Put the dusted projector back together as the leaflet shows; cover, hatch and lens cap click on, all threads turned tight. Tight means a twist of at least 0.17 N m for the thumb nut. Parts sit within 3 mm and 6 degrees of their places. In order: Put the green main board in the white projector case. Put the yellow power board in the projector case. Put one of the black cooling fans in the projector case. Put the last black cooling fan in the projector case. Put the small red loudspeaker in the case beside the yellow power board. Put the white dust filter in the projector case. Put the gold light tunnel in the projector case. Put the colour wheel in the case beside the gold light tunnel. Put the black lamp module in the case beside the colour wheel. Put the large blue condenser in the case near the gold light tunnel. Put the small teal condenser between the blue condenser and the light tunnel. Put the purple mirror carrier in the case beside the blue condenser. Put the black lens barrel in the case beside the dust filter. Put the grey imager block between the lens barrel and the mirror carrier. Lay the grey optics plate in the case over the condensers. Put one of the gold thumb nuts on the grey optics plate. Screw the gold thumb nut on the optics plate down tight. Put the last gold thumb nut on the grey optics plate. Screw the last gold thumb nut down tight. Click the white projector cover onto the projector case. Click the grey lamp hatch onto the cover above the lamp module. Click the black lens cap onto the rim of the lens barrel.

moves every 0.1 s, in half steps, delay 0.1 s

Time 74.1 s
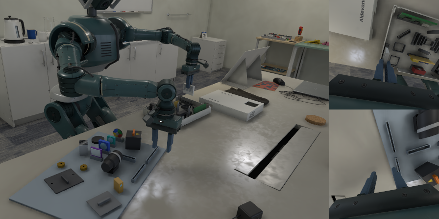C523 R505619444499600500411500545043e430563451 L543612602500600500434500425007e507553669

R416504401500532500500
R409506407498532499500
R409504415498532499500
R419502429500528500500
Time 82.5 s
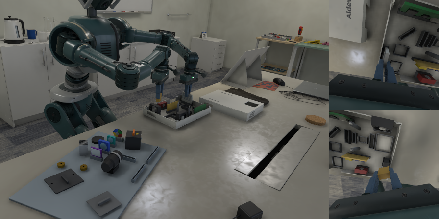C523 R503610552500600500469500405029e471566484 L542625601501600500432501426007e508558667

L500500500
hold
hold
hold
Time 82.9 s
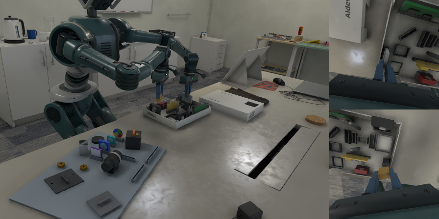C523 R503611552500600500469500405029e471567484 L542626601501600500432501426007e508558667

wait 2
L500504500
L500512500
L500512500500502500500
hold
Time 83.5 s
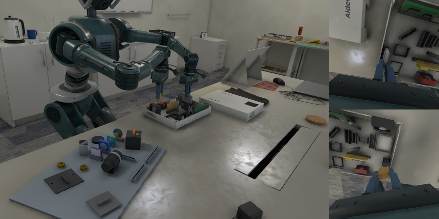C523 R503610552500600500469500405029e471566484 L542626601501600500432501426007e508558667

hold
L499512502
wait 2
L500520500500500500500
L500526500
L499524502
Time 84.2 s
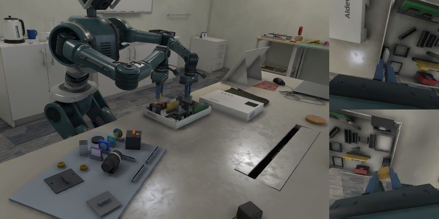C523 R503610552500600500469500405029e471566484 L542626601501600500432501427007e508559667

L499518502
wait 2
L499508502
L499502502500500500509
L499500502
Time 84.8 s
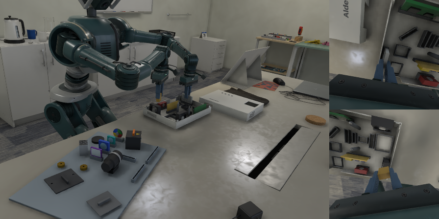C523 R503610552500600500469500405029e471566484 L542627601501600500432501427008e508559667

L500498500
hold
L500494500
L500464500
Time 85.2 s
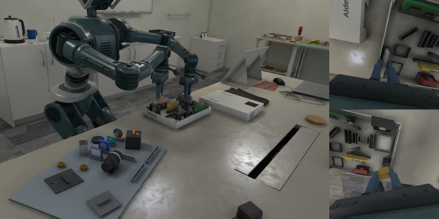C523 R503610552500600500469500405029e471566484 L542627601501600500432501427016e508559667

R498498499 L500436500
L500442500
L500468500
L500488500
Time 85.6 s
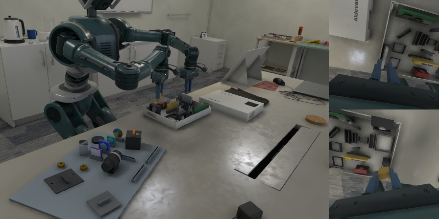C523 R503610552500600500469500405029e471566484 L542617601501600500432501427016e508555668

hold
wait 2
B500501499
B502504496
B504509491
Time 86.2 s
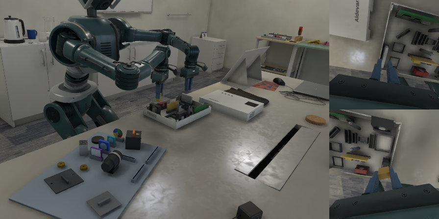C523 R503610552500600500469500405029e471566484 L542616601501600500432501427016e508555668

B506515486
B508520481
L500500500 B510524477
B512527473
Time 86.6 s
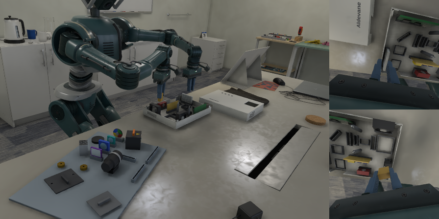C523 R505610553500600500466500406029e471566487 L547616601501600500429501429016e515555669

B514530469
B515533466
B516536464
B517537463
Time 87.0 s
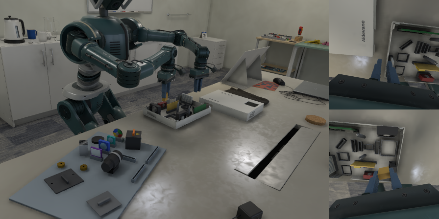C523 R511610555500600500458500409029e472566492 L557616599501600500423501436016e531555670

B517538462
B517538462
B517538462
B516536464
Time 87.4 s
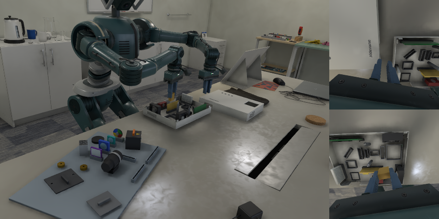C523 R519610557500600500448500415029e473566498 L569616595501600500417501444016e551555669

B515534466
R500500500 B514532468
B513530470
B512526474
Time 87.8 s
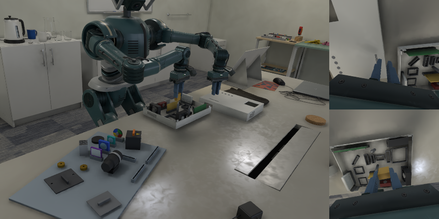C523 R527610559500600500440500420029e475566505 L581616591501600500412501453016e570555666

B510522478
B508517483
B505513487
B503508492
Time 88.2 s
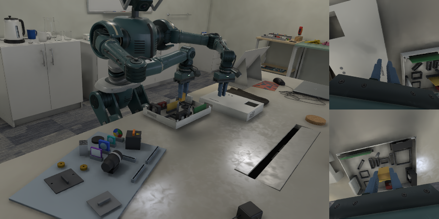C523 R532610559500600500434500425029e477566508 L588616588501600500409501459016e582555663

hold
hold
R498502499
R496514500
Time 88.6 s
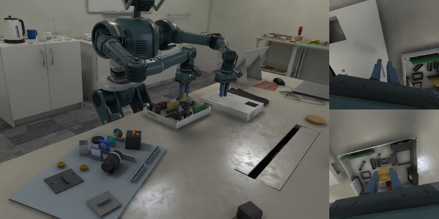C523 R533610559500600500433500425029e477566509 L589616587501600500408501460016e585555663

R494526499
R494520499
R498508499
hold
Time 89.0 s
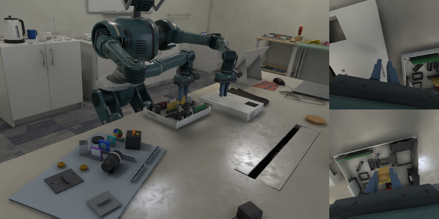C523 R532614559500600500433500425029e476568509 L589616587501600500408501460016e585555663

hold
R499510497498500499500
R498524495496498498500
R498538495
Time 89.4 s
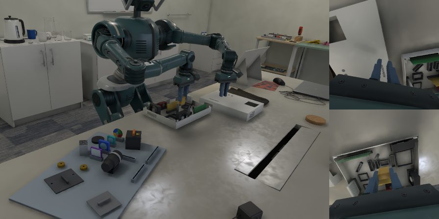C523 R532615558501600499433500425029e476568509 L589616587501600500408501460016e585555663

R499546497
R500548500
R500544500
R500528500
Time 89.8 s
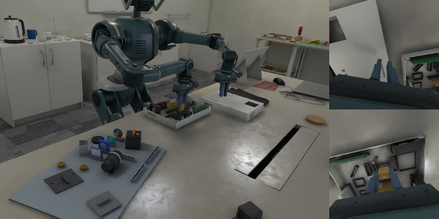C523 R532625558501600498434499425029e474572509 L589616587501600500408501460016e585555663

R500510500
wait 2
R502502501
R502504501500502500500
R501506503
